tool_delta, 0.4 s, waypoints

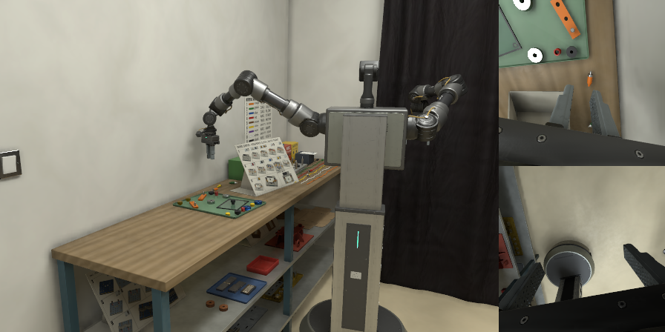R 964 355 2350, 0 100 0, 95 0 -30, 110. L -210 406 2188, 0 100 0, -61 0 79, 24. Base. Camera 612, 0 20 98, 100 0 0

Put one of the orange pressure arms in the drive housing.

R500500500500500500500 L573461651500501506500 B500500500
